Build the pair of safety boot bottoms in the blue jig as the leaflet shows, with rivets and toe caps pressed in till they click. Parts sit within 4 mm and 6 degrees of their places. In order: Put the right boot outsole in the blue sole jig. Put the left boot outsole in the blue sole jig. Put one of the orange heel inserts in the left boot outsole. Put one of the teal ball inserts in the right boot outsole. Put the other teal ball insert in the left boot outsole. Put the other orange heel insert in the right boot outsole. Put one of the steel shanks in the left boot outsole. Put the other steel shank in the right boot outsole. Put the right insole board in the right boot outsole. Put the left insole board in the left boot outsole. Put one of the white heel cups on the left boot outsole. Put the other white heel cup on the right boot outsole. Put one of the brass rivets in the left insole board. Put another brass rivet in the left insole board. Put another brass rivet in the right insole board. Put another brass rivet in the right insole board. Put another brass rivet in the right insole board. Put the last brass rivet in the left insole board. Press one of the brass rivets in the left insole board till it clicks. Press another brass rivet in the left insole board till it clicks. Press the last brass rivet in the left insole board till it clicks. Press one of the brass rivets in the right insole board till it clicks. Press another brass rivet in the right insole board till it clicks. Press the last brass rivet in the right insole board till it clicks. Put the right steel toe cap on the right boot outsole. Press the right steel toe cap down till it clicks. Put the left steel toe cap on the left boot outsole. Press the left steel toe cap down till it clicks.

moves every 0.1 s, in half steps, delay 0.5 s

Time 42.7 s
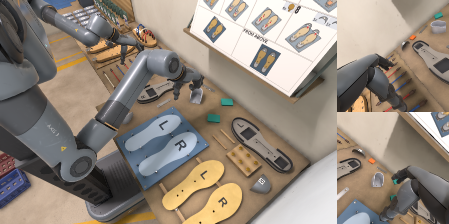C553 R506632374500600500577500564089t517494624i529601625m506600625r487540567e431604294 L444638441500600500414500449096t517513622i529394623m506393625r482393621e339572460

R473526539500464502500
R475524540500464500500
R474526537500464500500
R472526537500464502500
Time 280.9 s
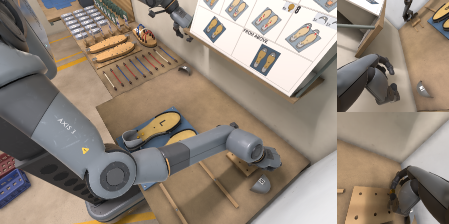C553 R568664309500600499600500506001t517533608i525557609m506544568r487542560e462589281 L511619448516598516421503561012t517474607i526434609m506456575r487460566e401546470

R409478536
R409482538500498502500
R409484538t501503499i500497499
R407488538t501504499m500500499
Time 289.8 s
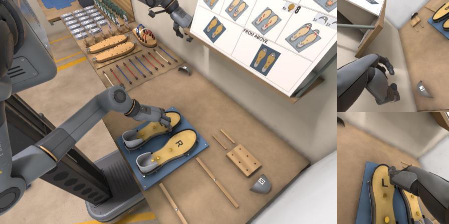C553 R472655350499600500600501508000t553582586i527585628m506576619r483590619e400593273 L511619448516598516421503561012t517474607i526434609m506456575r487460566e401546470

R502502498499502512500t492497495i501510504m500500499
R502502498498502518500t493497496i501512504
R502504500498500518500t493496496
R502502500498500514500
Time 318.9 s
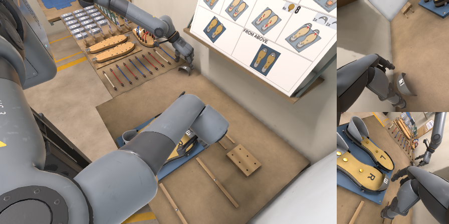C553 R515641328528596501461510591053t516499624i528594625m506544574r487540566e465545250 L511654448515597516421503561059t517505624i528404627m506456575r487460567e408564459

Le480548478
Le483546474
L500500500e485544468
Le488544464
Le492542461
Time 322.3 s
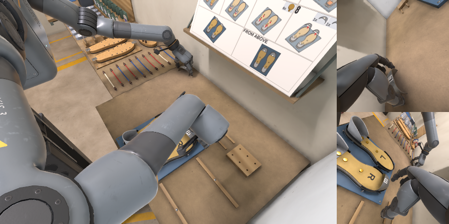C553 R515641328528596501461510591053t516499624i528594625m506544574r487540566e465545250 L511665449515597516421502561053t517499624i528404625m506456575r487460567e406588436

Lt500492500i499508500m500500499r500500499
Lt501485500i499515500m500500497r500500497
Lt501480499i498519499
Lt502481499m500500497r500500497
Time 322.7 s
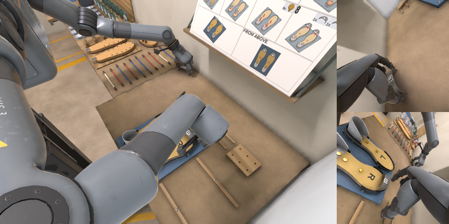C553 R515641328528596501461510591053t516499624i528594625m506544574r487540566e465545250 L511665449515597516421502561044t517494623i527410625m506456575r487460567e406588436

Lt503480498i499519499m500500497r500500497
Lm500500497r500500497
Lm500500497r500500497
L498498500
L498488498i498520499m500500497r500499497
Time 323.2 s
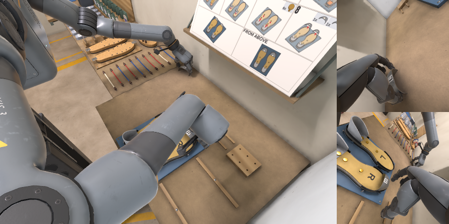C553 R515641328528596501461510591053t516499624i528594625m506544574r487540566e465545250 L511665449516597516421502561041t516492623i527412625m506456573r487460564e406588436

L499476492
L493466469500504500500m500500497r500499498
L486460444500506500500
L481460421500506500500m500499498r500499499
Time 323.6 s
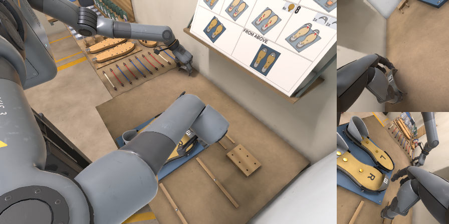C553 R515641328528596501461510591053t516499624i528594625m506544574r487540566e465545250 L511665449516597516421502561041t516491623i527412625m506456569r487460561e406588436

L480464409500508500500
L478468405500508500500
L478472405498508500500
L479476403498510500500
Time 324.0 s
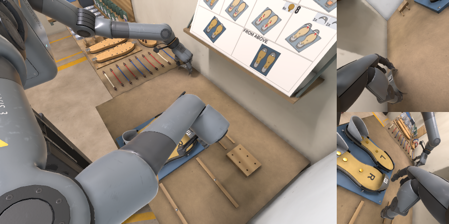C553 R515642328528596501461510591053t516499624i528594625m506544574r487540566e465545250 L511661447516597516421502562041t516491623i527412625m506456566r487459558e402590436

L479478403500510500500
L479484403500508500500e487508487
L479488403500508500500e491504491
L477492403500508500500e496502498
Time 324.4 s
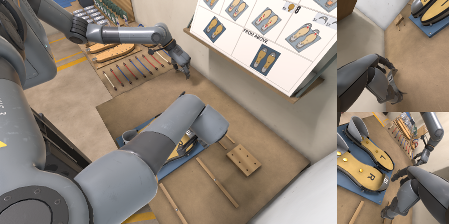C553 R515641328528596501461510591053t516499624i528594625m506544574r487540566e465545250 L506653429516597515425502566041t516491623i527412625m506455564r487458557e394596433

L477496401498510500500e501502494
L477500401500510500500e508500497
L479504401500508500500e514496500
L480506409500508500500e517496496
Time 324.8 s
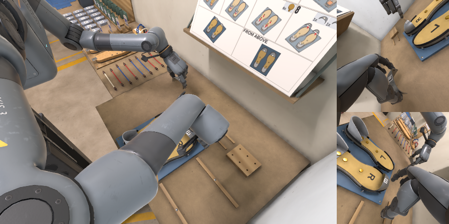C553 R515641328528596501461510591053t516499624i528594625m506544574r487540566e465545250 L501648405518597514430503571041t516491623i527412625m506455564r487458557e389599428

L481506419498508500500e512500483
L484504442498506500500t504481499m500500499r500499499
L490502465
L496502485500502500500
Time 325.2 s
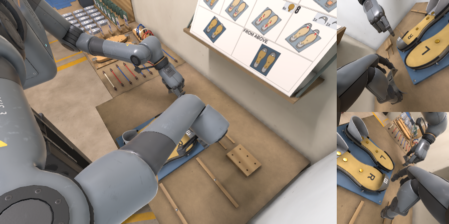C553 R515641328528596501461510591053t516499624i528594625m506544574r487540566e465545250 L496647384519597513435502576041t516491623i527412625m506455564r487458557e389599427

L498500496
hold
hold
L502510500502500502500
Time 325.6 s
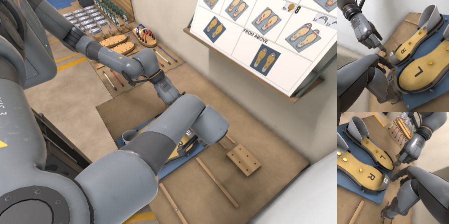C553 R515641328528596501461510591053t516499624i528594625m506544574r487540566e465545250 L492648366520597512439503579041t516491623i527412625m506455564r487458557e392599424

L502520500502498504500
L502528498502498502500
L502532500504498502500
L500526500
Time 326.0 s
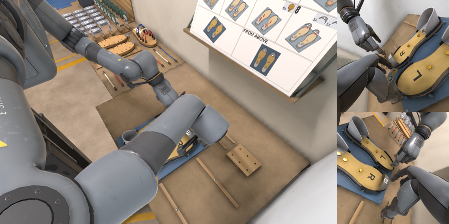C553 R515641328528596501461510591053t516499624i528594625m506544574r487540566e465545250 L491649364520597512440503580041t517491624i527412625m506455563r486457556e392600423

L500516500
hold
hold
hold
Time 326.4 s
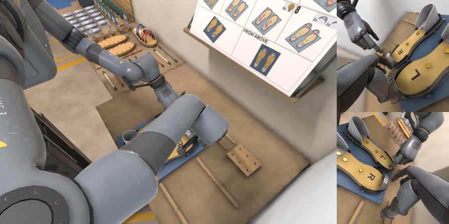C553 R515641328528596501461510591053t516499624i528594625m506544574r487540566e465545250 L492652364518598513439501579041t517491624i527412625m506455563r486457556e393600421

Lt502486499i499515499
Lt501495500i500505500
Lt500501500i500499500
Lt500501500i500499500
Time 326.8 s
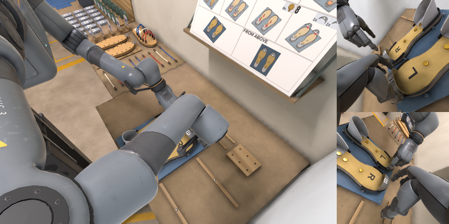C553 R515641328528596501461510591053t516499624i528594625m506544574r487540566e465545250 L492656364517598514438499579041t517491624i527412625m506455563r486457556e394600420

Lt500502500i500498500
Lt500502500i500498500
Lt500506500i500495500m500500502r500501502
Lt500506500m500501506r500501505
Lt500505500i500499500m500502507r500501505
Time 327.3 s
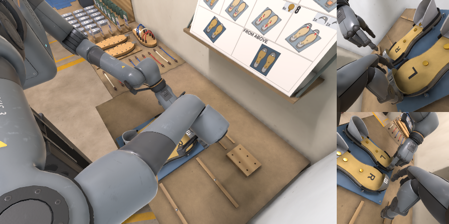C553 R515641328528596501461510591053t516499624i528594625m506544574r487540566e465545250 L492656364517598514438499579043t517492624i527411625m506455563r486457556e393600420

Lm500501507r500501505
Lt501502500i500501500m500500506r500501505
Lr500501505
L500500500
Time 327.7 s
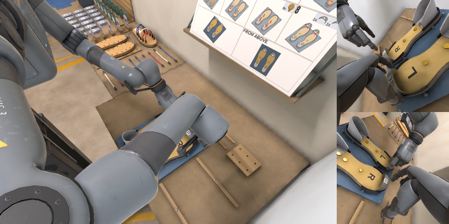C553 R515641328528596501461510591053t516499624i528594625m506544574r487540566e465545250 L492657364517598514438499579050t516497624i528406625m506455564r487458557e393600420

hold
Lm500500501
L500498500
L500490500
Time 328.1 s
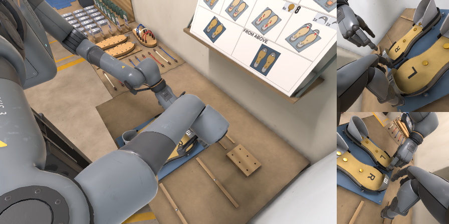C553 R515641328528596501461510591053t516499624i528594625m506544574r487540566e465545250 L492657364517598514438499579053t517501624i528406625m506457573r487459564e393600420

L500476500
L498456504
L493444511502500502500e507490529
L482460532508498505500e505484547
L472486549513498508500e495488546
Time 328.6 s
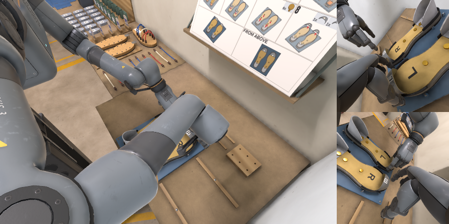C553 R515641328528596501461510591053t516499624i528594625m506544574r487540566e465545250 L492657364517598514438499579053t517501624i528406625m506456575r487459566e393600420

L475506541509498507500
L485516523506498505500
L495520508
L498520500
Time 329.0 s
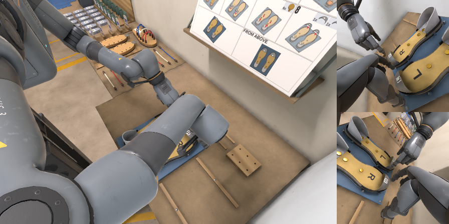C553 R515641328528596501461510591053t516499624i528594625m506544574r487540566e465545250 L491647366516597515438498579053t517501624i528406625m506456575r487459566e394599424

L498526502
L500528504
L498528504
L498528504i500498501
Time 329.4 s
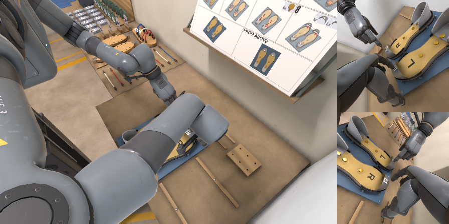C553 R515641328528596501461510591053t516499624i528594625m506544574r487540566e465545250 L486648373512597521437491577054t517501624i528406625m506456575r487459566e392597430

hold
hold
L498514504t500503500i501493500
L498502504t500505500i501490499
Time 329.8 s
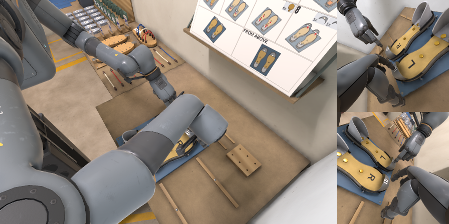C553 R514641328528596501461510591053t516499624i528594625m506544574r487540566e465545250 L487648373514597519437494578053t517501624i528408625m506456575r487459566e391598430

L500498500i501490498
L500492498i501492498
L498470502i500499500
L493446509i500503501
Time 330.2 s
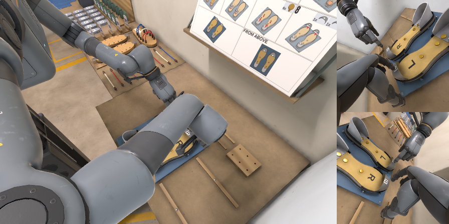C553 R514641328528596501461510591053t516499624i528594625m506544574r487540566e465545250 L487648373515597519437495578053t517501624i528408626m506456575r487459566e391598430

L483432528
L475430545i500503500
L472436549
L473442543
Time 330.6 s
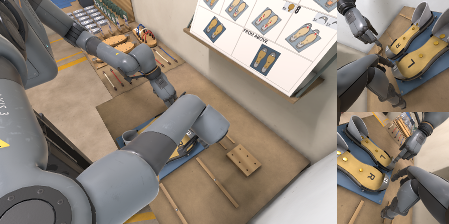C553 R515642328527596501461510591053t516499624i528594625m506544574r487540566e465545250 L486647374512597521437491577063t517506624i529397624m506456575r487459566e392597430

L480458532
L488476519
L495490508
hold
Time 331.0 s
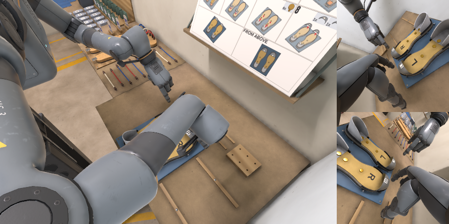C553 R515641328528596501461510591053t516499624i528594625m506544574r487540566e465545250 L482632380512597522437490577061t517506624i528401625m506456575r487459566e390596436

hold
hold
R503494494t500498500i500502500
R508484485t500495500i500505500
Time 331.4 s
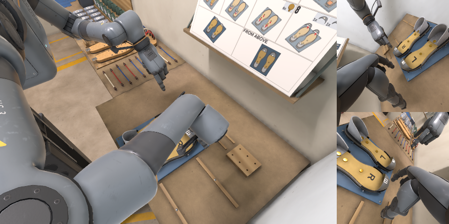C553 R515641328528596501461510591053t516499624i528594625m506544574r487540566e465545250 L478624386512597522437490577061t517506624i528401625m506456575r487459566e386593442

R517472472
R524462462
R525460457
R525460459
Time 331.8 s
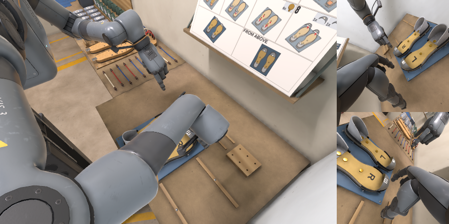C553 R515641328527596501461510591053t516499624i528594625m506544574r487540566e465545250 L478624387512597522437490577061t517506624i528401625m506456575r487459566e386593442

R519470470
R512482481
R505492491
hold
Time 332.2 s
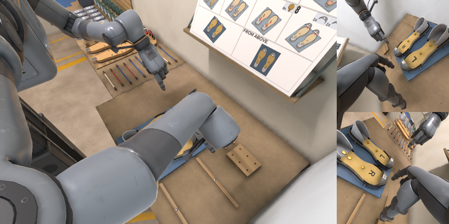C553 R519635321528596501461510591061t516494623i528599625m506544574r487540566e465538249 L478624386512597522437490577061t517506624i528401625m506456575r487459566e386593442

hold
hold
hold
hold
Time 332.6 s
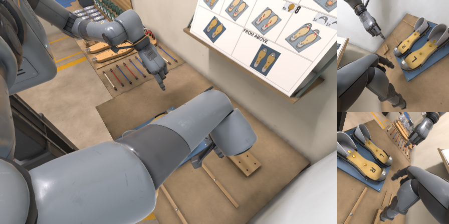C553 R523629315528596501461510591061t516494623i528599625m506544574r487540566e464532248 L478624386512597522437490577061t517506624i528401625m506456575r487459566e386593442

hold
hold
hold
hold
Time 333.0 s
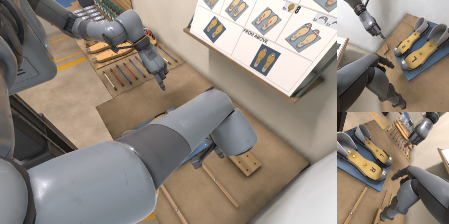C553 R523629315528596501461510591061t516494623i528599625m506544574r487540566e464531248 L478624386512597522437490577061t517506624i528401625m506456575r487459566e386593442

hold
hold
hold
hold
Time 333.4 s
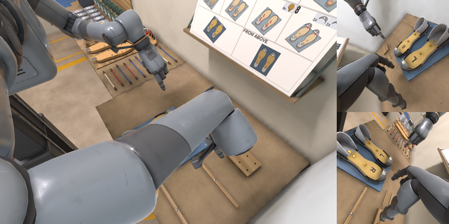C553 R523629315528596501461510591061t516494623i528599625m506544574r487540566e464531248 L478624386512597522437490577061t517506624i528401625m506456575r487459566e386593442

done
